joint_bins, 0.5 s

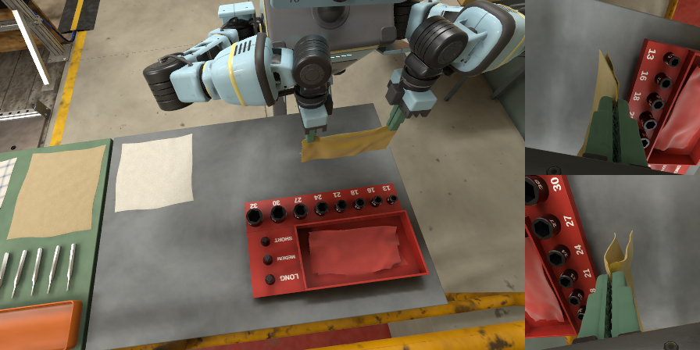R joints 149 33 -82 109 -71 98 -11, 459 -104 210, 14 6 -99, -99 0 -14, 2. L joints 150 33 -83 110 -71 97 -11, 458 105 211, 16 -5 -98, 99 0 17, 3. Torso joints 275. Base. Camera 806 -235 775, -42 0 -91, 12 99 -6

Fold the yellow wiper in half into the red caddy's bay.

128 128 128 128 128 128 128 0 128 128 128 128 128 128 128 14 128 128 128 128
